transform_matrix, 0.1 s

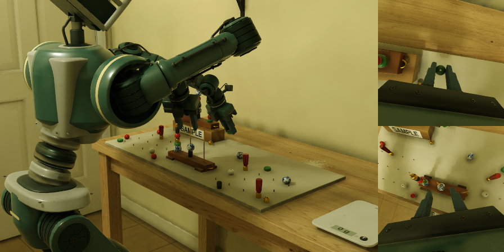R 397 -15 152, 45 23 -86, 48 -88 1, 42. L 664 61 72, 50 -2 -87, -6 -100 -1, 23. Base. Camera -619 -1265 590, 61 75 -26, 77 -63 -1
right matrix: 0.755 0.479 0.448 0.397 0.419 -0.878 0.233 -0.015 0.505 0.011 -0.863 0.152; gripper: 0.042
left matrix: 0.865 -0.056 0.499 0.664 -0.052 -0.998 -0.024 0.061 0.500 -0.005 -0.866 0.072; gripper: 0.023
base: 0.000 0.000 0.000

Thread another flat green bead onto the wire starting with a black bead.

right matrix: 0.701 0.583 0.411 0.384 0.511 -0.813 0.280 -0.055 0.497 0.014 -0.867 0.182
left matrix: 0.861 -0.109 0.497 0.628 -0.097 -0.994 -0.050 0.054 0.500 -0.005 -0.866 0.095; gripper: 0.019
